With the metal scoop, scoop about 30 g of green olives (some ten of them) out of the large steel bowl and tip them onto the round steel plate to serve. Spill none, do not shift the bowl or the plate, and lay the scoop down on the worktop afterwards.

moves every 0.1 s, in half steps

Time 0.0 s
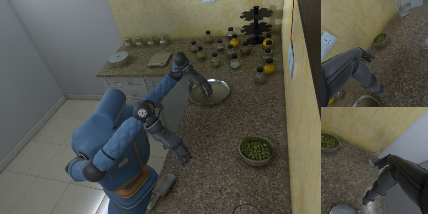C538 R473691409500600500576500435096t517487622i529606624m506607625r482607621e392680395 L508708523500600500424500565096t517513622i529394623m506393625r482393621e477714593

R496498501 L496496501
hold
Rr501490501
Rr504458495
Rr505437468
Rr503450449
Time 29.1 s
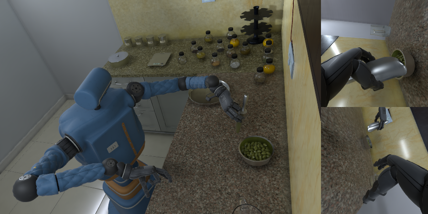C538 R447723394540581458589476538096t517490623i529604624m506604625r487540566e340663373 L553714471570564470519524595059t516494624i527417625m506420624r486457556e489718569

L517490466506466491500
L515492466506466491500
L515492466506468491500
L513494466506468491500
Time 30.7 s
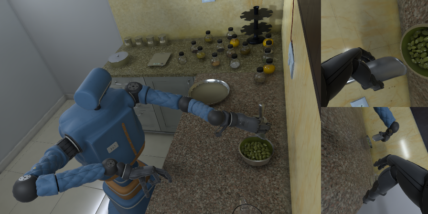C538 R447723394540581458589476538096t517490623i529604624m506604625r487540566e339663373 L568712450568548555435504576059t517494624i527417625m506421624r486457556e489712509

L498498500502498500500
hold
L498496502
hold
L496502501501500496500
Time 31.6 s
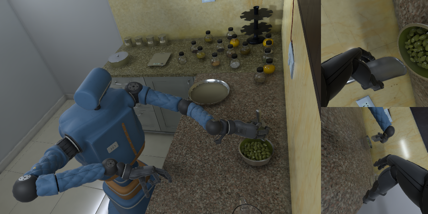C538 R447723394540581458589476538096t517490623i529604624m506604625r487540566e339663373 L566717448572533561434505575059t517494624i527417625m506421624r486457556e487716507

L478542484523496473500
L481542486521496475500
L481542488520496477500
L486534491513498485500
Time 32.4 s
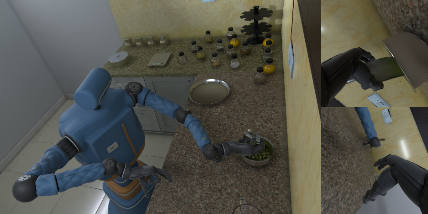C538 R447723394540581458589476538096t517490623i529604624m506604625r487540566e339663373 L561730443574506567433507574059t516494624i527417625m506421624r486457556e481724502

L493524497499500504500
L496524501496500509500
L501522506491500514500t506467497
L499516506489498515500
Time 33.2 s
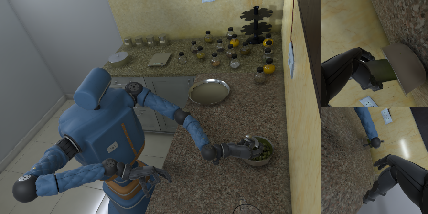C538 R447723394540581458589476538096t517490623i529604624m506604625r487540566e340663373 L558735440573520565433506574059t514494624i527417625m506421624r486457556e480725500

L504496509482500522500t508467497
L514494519477500527500
L521496524474500530500
L526496527472500533500
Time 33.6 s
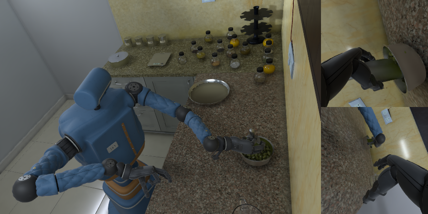C538 R447723394540581458589476538096t517490623i529604624m506604625r487540566e339663373 L561733443569540561432506573059t516495624i527417625m506421624r486457556e483722503

L527500531472500533500
L529504531472500533500
L529506531472500533500
L521510524479500525500
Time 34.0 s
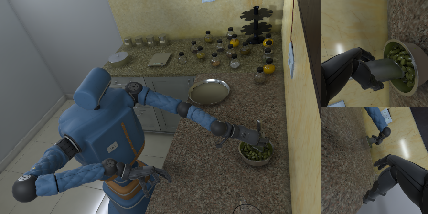C538 R446723394540581458589476538096t517490623i529604624m506604625r487540566e339663373 L567733448557564551431505572059t516495624i527417625m506421624r486457556e486719508

hold
hold
hold
L508518519489494515500
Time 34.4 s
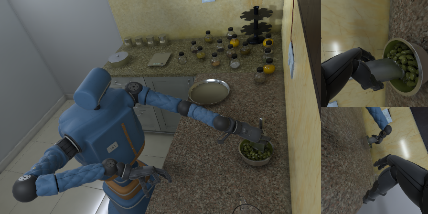C538 R447723394540581458589476538096t517490623i529604624m506604625r487540566e340663373 L568733449555569548431505572059t516494624i527417625m506422624r486457556e487718508

L519524531479490527500
L522524534476488530500
L516520529475488528500
L514516526475488526500
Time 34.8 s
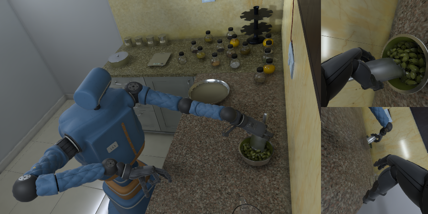C538 R447723394540581458589476538096t517490623i529604624m506604625r487540566e340663373 L572735454537585539424503565059t516494624i527417625m506421624r486457556e488715509

L509510525478488523500
L505502522481488518500
L502492520483488514500
L500486518484486512500
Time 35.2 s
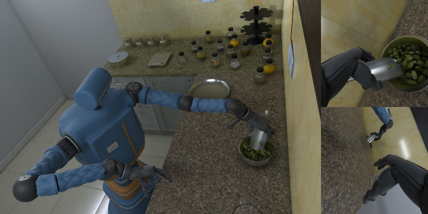C538 R447723394540581458589476538096t517490623i529604624m506604625r487540566e339663373 L573736458521594528419501558059t518495624i527417625m506422624r486457556e490711511

L500482518484486512500
L499478516484488512500m500515496
L498478519482488512500
L499486523476488513500
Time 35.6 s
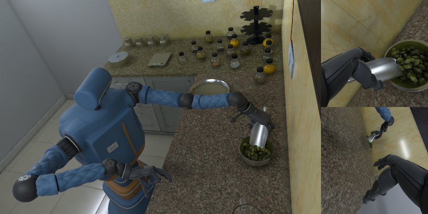C538 R447723394540581458589476538096t517490623i529604624m506604625r487540566e339663373 L573733461510598518413500550059t520495624i527417625m506422624r486457556e491709512

L500492529471490516500
L500494529469490519500t501467496
L500496527469490517500
L497498523469490517500
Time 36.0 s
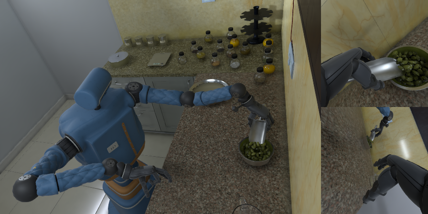C538 R447723394540581458589476538096t517490623i529604624m506604625r487540566e339663373 L574732466497600496410499543059t519494624i527417625m506422624r486457556e492711519

L495500524469492517500
L492500522468492515500
L492502520468490515500
L492502518468490515500e498526529
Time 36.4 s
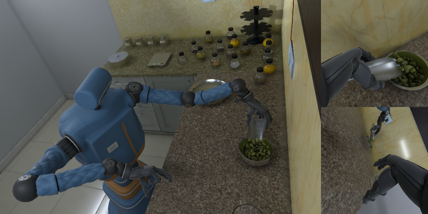C538 R447723394540581458589476538096t517490623i529604624m506604625r487540566e339663373 L573733470486595472407497537058t518494624i527417625m506422624r486457556e493717525

L489504515468490513500t501467497
L489504515468490513500
L488504511470492513500
L491500508477494509500
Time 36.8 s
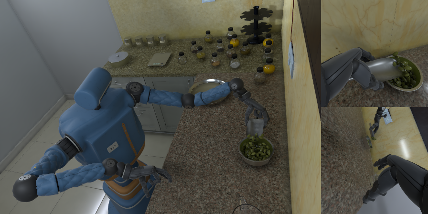C538 R447723395540581458589476538096t517490623i529604624m506604625r487540566e339663373 L571734472480585451405496532059t517494624i527417625m506422624r486457556e491725531

L493500504487496505500
hold
L496496501498500500500
hold
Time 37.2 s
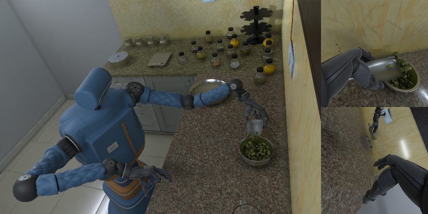C538 R447723394540581458589476538096t517490623i529604624m506604625r487540566e339663373 L570735472479580443405496530059t516494624i527417625m506422624r486457556e490727532

hold
hold
hold
hold
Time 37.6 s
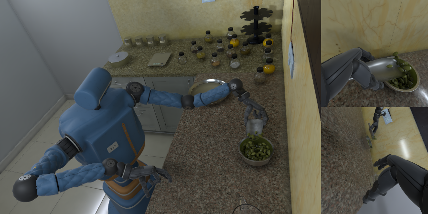C538 R447723394540581458589476538096t517490623i529604624m506604625r487540566e339663373 L570734472479580443405496530059t516494624i527417625m506422624r486457556e490727532

L496496499
hold
hold
hold
